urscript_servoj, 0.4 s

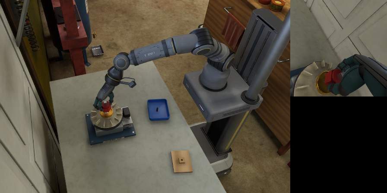R joints -24 41 -38 77 -123 -43 127, 636 48 153, 0 0 -100, 94 35 0, 33, tips 13 16 104, 18 62 105, 3 62 105. Torso joints 577. Base. Camera 747 733 1011, -26 -60 -76, -94 34 4
servoj([-0.4276, 0.7238, -0.6616, 1.3375, -2.1551, -0.7545, 2.2159])
rq_move(150)
set_thumb([0.013, 0.016, 0.104])
set_index([0.018, 0.062, 0.105])
set_middle([0.003, 0.062, 0.105])
set_torso([0.577])
set_base([0.000, 0.000, 0.0000])

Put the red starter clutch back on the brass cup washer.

servoj([-0.4341, 0.7287, -0.6614, 1.3480, -2.1555, -0.7414, 2.2115])
rq_move(196)
set_thumb([0.015, 0.042, 0.096])
set_index([0.017, 0.044, 0.100])
set_middle([0.004, 0.052, 0.102])
